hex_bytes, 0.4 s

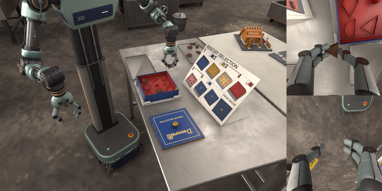R -376 668 638, 0 100 0, 80 0 60, 50, tips 0 -34 145, 12 33 146, -12 33 146. L 153 717 1151, 0 100 0, -100 0 -8, 19, tips 0 17 145, 12 -19 146, -12 -20 147. Base. Camera 822, -2 65 76, 100 4 0

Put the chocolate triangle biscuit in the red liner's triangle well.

8007F58048008008009BA800800800800800800800800800A27C0F823807811661F71800800800800800800800800800800800800
